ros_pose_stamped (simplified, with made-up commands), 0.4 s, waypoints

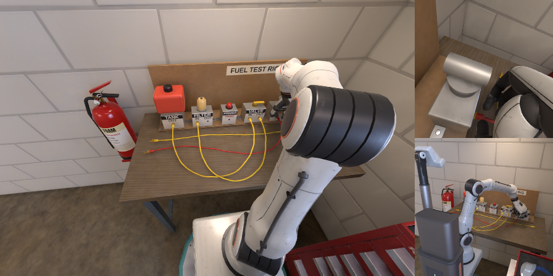R 566 -322 915, 24 17 -96, -17 -96 -21, 9, tips 23 45 154, 25 89 156, 9 63 94, -14 60 83, -31 58 75. Base. Camera 20 144 1408, 67 -9 -73, -14 -99 0
pose: {position: {x: 0.5663, y: -0.3219, z: 0.9146}, orientation: {x: -0.984, y: 0.097, z: -0.113, w: 0.097}}
gripper: {position: 0.0095}
thumb: {thumb_x: 0.0228, thumb_y: 0.0451, thumb_z: 0.1542}
index: {index_x: 0.0251, index_y: 0.0891, index_z: 0.1564}
middle: {middle_x: 0.0092, middle_y: 0.0627, middle_z: 0.0938}
ring: {ring_x: -0.0143, ring_y: 0.0600, ring_z: 0.0831}
little: {little_x: -0.0313, little_y: 0.0576, little_z: 0.0753}
base: {forward: 0.0000, left: 0.0000, turn_left: 0.000}

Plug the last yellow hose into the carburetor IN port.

pose: {position: {x: 0.5404, y: -0.3350, z: 0.9540}, orientation: {x: -0.945, y: 0.289, z: -0.132, w: 0.079}}
gripper: {position: 0.0124}
thumb: {thumb_x: 0.0238, thumb_y: 0.0426, thumb_z: 0.1542}
index: {index_x: 0.0243, index_y: 0.0903, index_z: 0.1559}
middle: {middle_x: 0.0092, middle_y: 0.0619, middle_z: 0.1042}
ring: {ring_x: -0.0143, ring_y: 0.0587, ring_z: 0.0912}
little: {little_x: -0.0299, little_y: 0.0560, little_z: 0.0815}
